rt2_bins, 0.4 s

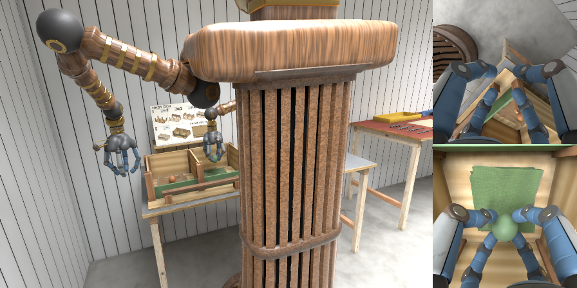R 593 71 149, 0 0 -100, 72 69 0, 40, tips 0 -30 178, 30 0 179, 0 30 179, -30 0 178. L 323 583 269, 0 0 -100, 11 99 0, 44, tips 0 32 179, 31 0 179, 0 -32 179, -31 0 179. Base. Camera -782 474 683, 91 -28 -30, -31 -95 -7

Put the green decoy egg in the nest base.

0 129 128 120 128 128 128 223 128 128 128 128 128 128 128 128 128 128 128 128 128 128 128 128 128 128 198 128 128 128 128 128 128 128 128 128 128 128 128 128 128 128
